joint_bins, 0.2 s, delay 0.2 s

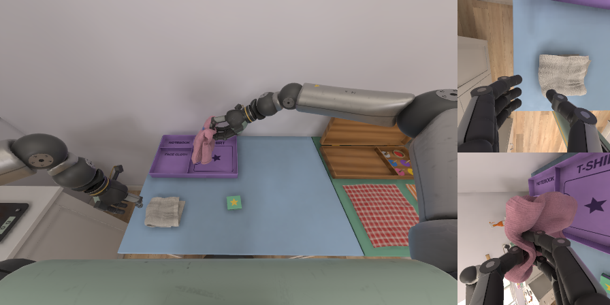R joints 93 35 -103 96 -26 24 -106, 570 61 1014, 1 83 -56, -1 -56 -83, 1, tips 0 -15 143, 23 -9 141, 0 4 148, -23 -7 143. L joints 123 85 -135 136 -76 -3 -132, 326 359 885, 0 -9 -100, -1 -100 9, 41, tips 0 30 145, 23 -28 147, 0 -28 146, -23 -28 146. Torso joints 724. Base. Head 0 52. Camera 130 1 1444, 62 0 -79, 0 -100 0

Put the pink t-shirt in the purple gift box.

125 118 129 117 129 129 129 0 128 128 128 128 128 128 128 128 128 128 128 128 128 128 128 128 128 128 128 81 128 128 128 128 128 128 128 128 128 128 128 128 128 128 128 128 128 128
